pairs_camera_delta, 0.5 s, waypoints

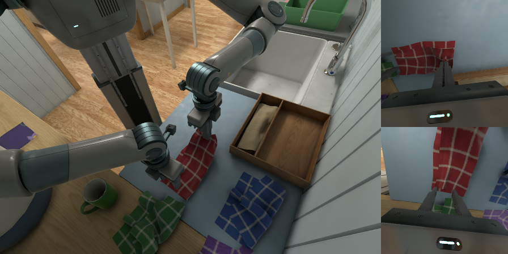R -68 183 650, 11 58 81, 83 39 -40, 49. L 61 29 692, 11 59 80, 55 -71 44, 2. Base. Camera 669, -11 -58 -81

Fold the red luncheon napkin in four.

R: position x=+0 y=+0 z=+0 | L: position x=+3 y=+7 z=+12 rotation rx=+0.1 ry=-0.1 rz=+0.0 grip=-2 | base forward=+0 left=+0 turn_left=+0.0
